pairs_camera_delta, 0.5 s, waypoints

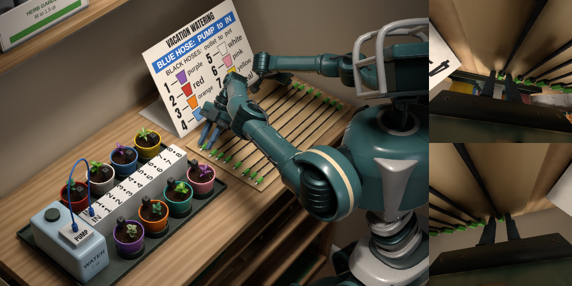R 244 -220 2345, 44 15 88, -76 -46 46, 21. L -28 2 2111, -44 89 13, 77 45 -46, 21. Base. Camera 1488, 1 -72 -69

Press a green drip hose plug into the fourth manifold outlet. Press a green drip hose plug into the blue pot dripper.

R: position x=-2 y=-3 z=-3 grip=-21 | L: position x=+2 y=-4 z=-1 rotation rx=+0.6 ry=+0.3 rz=-0.4 grip=-21 | base forward=+0 left=+0 turn_left=+0.0
